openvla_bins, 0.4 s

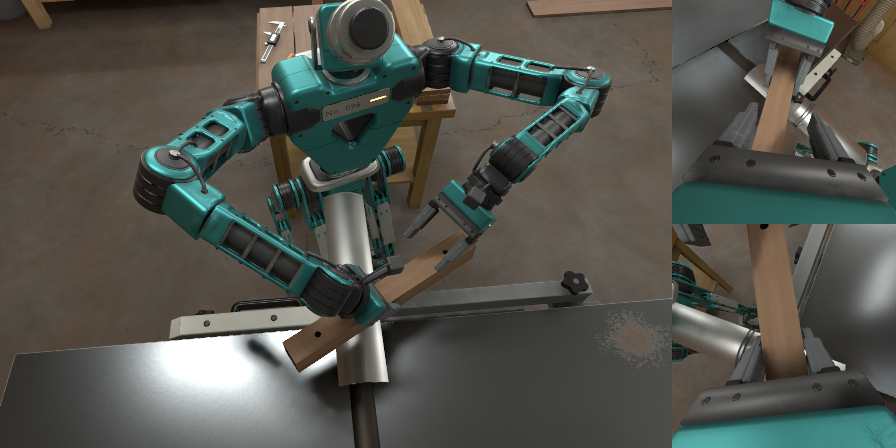R 85 136 846, 47 19 86, 56 69 -45, 51. L 163 44 820, -61 71 34, -61 -70 36, 71. Camera 1769, -1 -54 -84

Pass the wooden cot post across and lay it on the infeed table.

70 149 118 129 140 145 111 126 100 142 176 119 126 191
